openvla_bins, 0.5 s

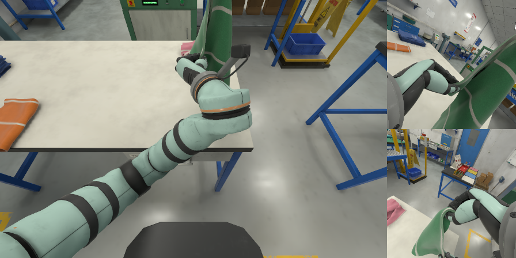R 62 -300 279, -3 10 99, 100 -4 3, 1, tips 12 34 103, 17 48 105, 3 48 106. L 12 -173 391, 30 -62 72, 95 26 -17, 0, tips 12 -29 106, 17 -41 105, 5 -40 106. Base. Head 0 46. Camera 1307, 0 -56 -83

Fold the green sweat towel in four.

116 136 126 122 110 98 0 128 128 128 128 128 128 128 128 128 100 131 125 124 141 153 0 128 128 128 128 128 128 128 128 128 128 128 128 128 128
